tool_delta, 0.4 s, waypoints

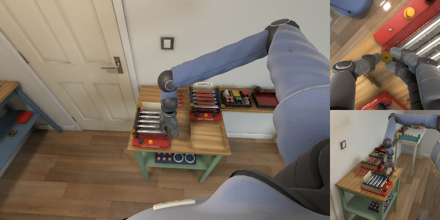R 19 753 445, 0 100 1, -68 -1 74, 10, tips 0 -18 176, 15 19 178, -15 11 177. Base. Head -19 51. Camera 871, 0 78 63, 100 0 0

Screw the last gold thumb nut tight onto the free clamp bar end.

R501500499500500526490t500527487i500474489m500490495 B500500500
